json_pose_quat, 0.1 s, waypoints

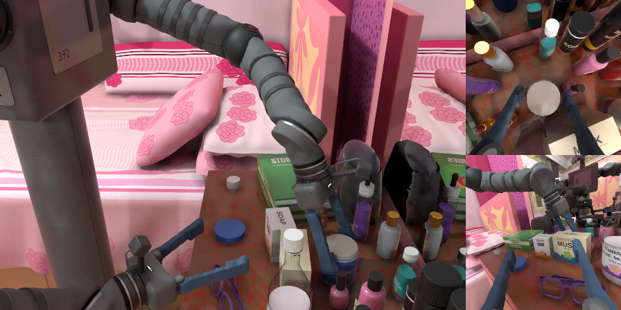R 410 -147 100, 65 76 0, 76 -65 1, 124. L 629 -71 59, 37 -14 -92, -36 -93 0, 88. Camera 566 -723 598, -19 87 -46, 98 21 -1
{"right": {"position": [0.410, -0.147, 0.100], "rotation": [0.296, -0.640, -0.299, -0.642], "gripper": 0.124}, "left": {"position": [0.629, -0.071, 0.059], "rotation": [0.036, 0.963, -0.180, 0.199], "gripper": 0.088}}

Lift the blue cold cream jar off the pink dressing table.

{"right": {"position": [0.410, -0.147, 0.101]}, "left": {"position": [0.632, -0.073, 0.048], "rotation": [0.037, 0.962, -0.180, 0.201]}}
